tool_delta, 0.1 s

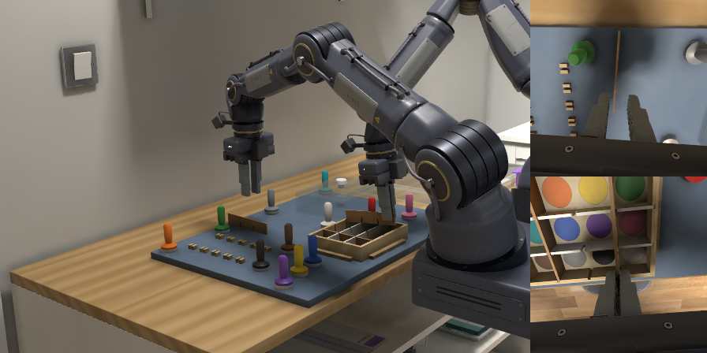R 237 495 1546, 11 99 -8, 66 -1 75, 3. L -48 465 1666, 0 100 0, 72 0 70, 20. Base. Camera 575, -1 25 97, 100 4 0

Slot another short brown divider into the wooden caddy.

R502498504501505500502 L500500500 B500500500
